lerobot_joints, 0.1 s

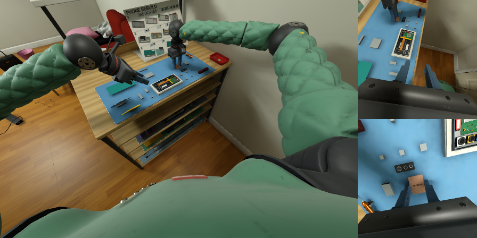R joints 88 38 -94 89 -92 84 25, 871 -188 25, 0 -1 -100, -43 90 -1, 35. L joints 69 49 -64 137 74 -67 20, 580 30 175, 28 -61 -74, -91 -41 0, 38. Torso joints 579. Base. Camera 132 -17 505, 53 -13 -83, -24 -97 0
{"right_j1.pos": 88.2, "right_j2.pos": 38.2, "right_j3.pos": -94.4, "right_j4.pos": 88.8, "right_j5.pos": -92.0, "right_j6.pos": 84.4, "right_j7.pos": 25.5, "right_grip.pos": 31, "left_j1.pos": 69.5, "left_j2.pos": 49.1, "left_j3.pos": -63.7, "left_j4.pos": 137.3, "left_j5.pos": 74.0, "left_j6.pos": -66.8, "left_j7.pos": 20.0, "left_grip.pos": 35, "t1.pos": 578.8, "forward.pos": 0.0, "left.pos": 0.0, "turn_left.pos": 0.0}

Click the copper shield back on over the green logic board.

{"right_j1.pos": 88.5, "right_j2.pos": 38.3, "right_j3.pos": -94.2, "right_j4.pos": 88.9, "right_j5.pos": -91.8, "right_j6.pos": 84.8, "right_j7.pos": 25.5, "right_grip.pos": 30, "left_j1.pos": 69.5, "left_j2.pos": 49.1, "left_j3.pos": -63.7, "left_j4.pos": 137.3, "left_j5.pos": 74.0, "left_j6.pos": -66.8, "left_j7.pos": 20.0, "left_grip.pos": 35, "t1.pos": 578.9, "forward.pos": 0.0, "left.pos": 0.0, "turn_left.pos": 0.0}
